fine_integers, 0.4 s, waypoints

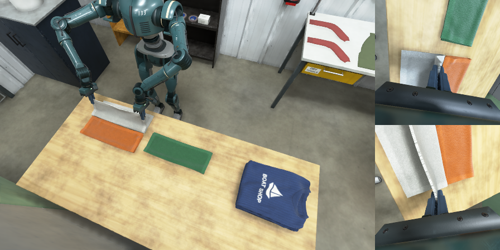R 553 -207 903, 37 8 -93, 93 0 37, 3. L 550 179 908, 36 6 -93, 93 -2 36, 3. Base. Camera 1002 686 1936, -43 -19 -88, -35 93 -3
55305,-20740,90347,20286,20624,4680,308,54992,17900,90769,20561,20374,4501,303,0,0,0

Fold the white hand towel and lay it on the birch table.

52911,-20885,87802,19654,20084,5537,83,52493,17852,88264,19900,19833,5268,0,-1,-1,0
